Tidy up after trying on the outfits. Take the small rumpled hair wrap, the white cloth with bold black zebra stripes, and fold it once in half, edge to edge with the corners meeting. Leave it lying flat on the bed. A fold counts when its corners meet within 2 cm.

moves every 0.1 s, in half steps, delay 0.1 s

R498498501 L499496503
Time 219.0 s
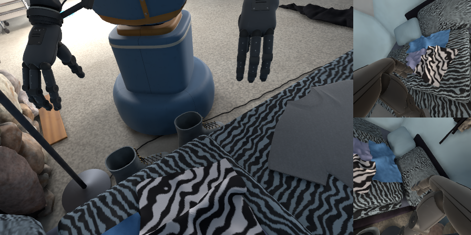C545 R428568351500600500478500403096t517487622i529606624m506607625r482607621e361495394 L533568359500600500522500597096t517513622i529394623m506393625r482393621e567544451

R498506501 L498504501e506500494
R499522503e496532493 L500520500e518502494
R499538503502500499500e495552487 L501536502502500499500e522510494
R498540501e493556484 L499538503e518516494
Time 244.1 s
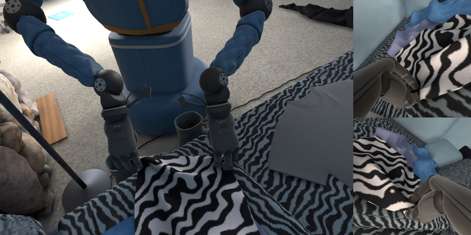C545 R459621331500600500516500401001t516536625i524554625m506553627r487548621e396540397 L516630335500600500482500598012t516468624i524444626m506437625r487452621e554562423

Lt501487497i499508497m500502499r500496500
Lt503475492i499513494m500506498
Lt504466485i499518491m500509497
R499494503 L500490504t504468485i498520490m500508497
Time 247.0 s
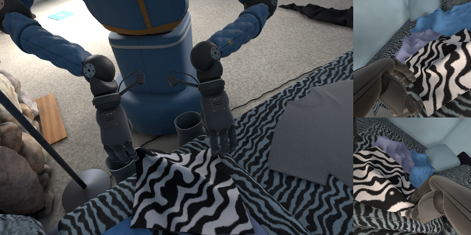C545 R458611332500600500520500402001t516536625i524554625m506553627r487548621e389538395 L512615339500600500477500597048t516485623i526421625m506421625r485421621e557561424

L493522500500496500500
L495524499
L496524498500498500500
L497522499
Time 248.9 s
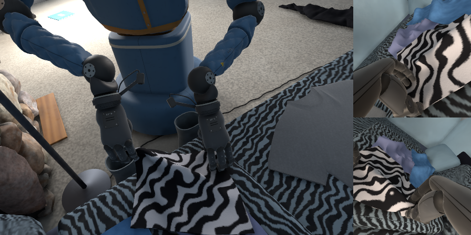C545 R458611332500600500520500402001t516536625i524554625m506553627r487548621e389538395 L511630337500600499474501597046t517485623i526423624m506422624r485423621e550565425

Lt500496500i500505500m500505500r500505500
Lt500496500r500505500
Li500505500m500505500r500505500
Lt500496500i500505500m500505500r500505500
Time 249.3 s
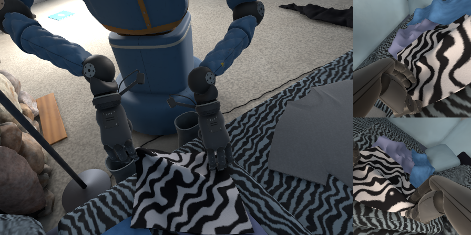C545 R458611332500600500520500402001t516536625i524554625m506553627r487548621e389538395 L511630337500600499474501597040t516482623i526425625m506426624r485429621e550565425

Lt501496500i500505500m500505500r500505500
Lt501496500i499505500m500505500r500505500
Lt500495500i499506500m500505500r500505500
Li499506500m500505500r500505500
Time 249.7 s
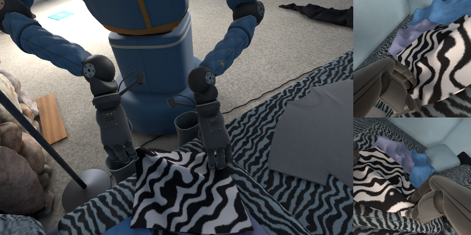C545 R458611332500600500520500402001t516536625i524554625m506553627r487548621e389538395 L511630337500600499474501597033t517479623i526428625m506430625r486435621e550565425

Lt500495500i499507500m500506500r500505500
Lt500495500i499508499m500506500r500505500
Lt500495500i499509499m500506500r500505500
Lt500495500i499509499m500506499r500505500
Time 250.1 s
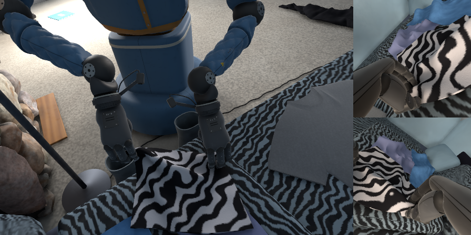C545 R458611332500600500520500402001t516536625i524554625m506553627r487548621e389538395 L510630337500600499474501597023t516474624i525433626m506435625r486441621e550565424

Lt500495500i499507499m500506499r500505500
Lt500494500i499507500m500506500r500505500
Lt500494500i499507500m500505500r500505500
Lt501493499i499508499m500506499r500505500
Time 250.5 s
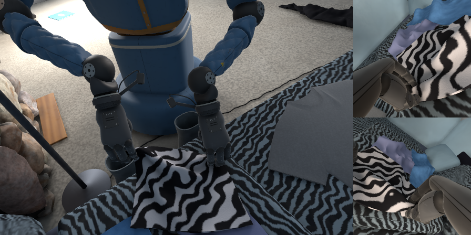C545 R458611332500600500520500402001t516536625i524554625m506553627r487548621e389538395 L510630337500600499474501597011t516469624i525441626m506442625r487448621e550565424

Lt501493499i499509498m500507499
Lt500493500i500503499
Li500502499m500506500
Lt501492498i499508498m500504498
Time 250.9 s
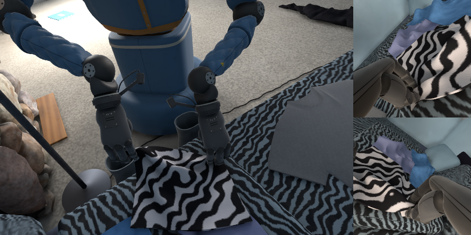C545 R458611332500600500520500402001t516536625i524554625m506553627r487548621e389538395 L510630337500600499474501597004t516465624i524445626m506446626r487452621e550565424

Lt503479492i499517495m500509496
Lt504467485i498524491m500513494
Lt505464482i498525489m500513493
Lt505463482i498523489m500513493
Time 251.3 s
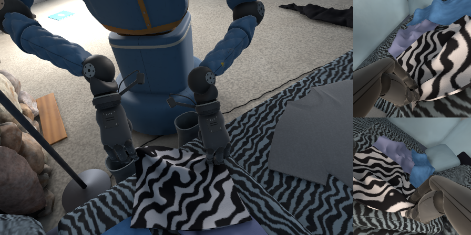C545 R458611332500600500520500402001t516536625i524554625m506553627r487548621e389538395 L510630337500600499474501597000t516465625i524448625m506447626r487452621e550565424

Lm500513493
hold
hold
L501494509
